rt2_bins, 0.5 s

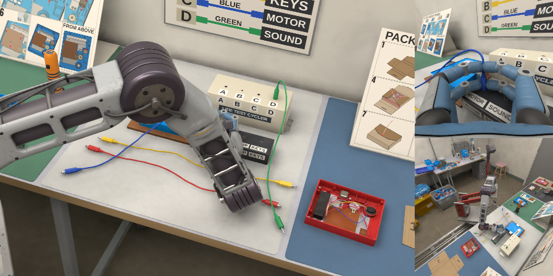R 490 -639 67, 99 -12 0, -12 -99 -1, 0, tips 19 -8 130, 18 6 130, -18 11 129, -18 -12 130. Base. Camera -468 -190 945, 68 -31 -67, -37 -93 6

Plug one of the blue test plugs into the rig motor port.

0 128 128 128 128 128 128 226 128 125 129 128 134 128 128 132 129 128 125 129 128 128 128
